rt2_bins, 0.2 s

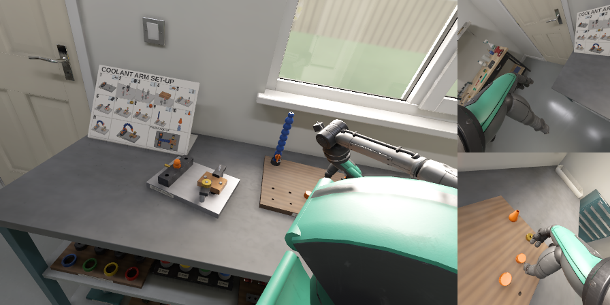R 113 -723 84, 0 0 -100, -76 -65 0, 47, tips 15 16 124, 24 78 125, 6 78 125, -10 40 66, -21 39 59. L 555 -38 488, 0 0 -100, -100 0 0, 96, tips 15 12 123, 21 -106 124, 4 -106 125, -13 -107 122, -28 -104 102. Base. Head -53 26. Camera 135 -74 487, 45 -72 -53, -79 -60 14

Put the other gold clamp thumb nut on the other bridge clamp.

0 105 106 125 128 126 104 128 128 128 128 128 128 128 128 128 128 128 128 128 128 128 128 128 128 128 128 128 128 0 128 128 128 128 128 128 128 128 128 128 128 128 128 128 128 128 128 128 128 128
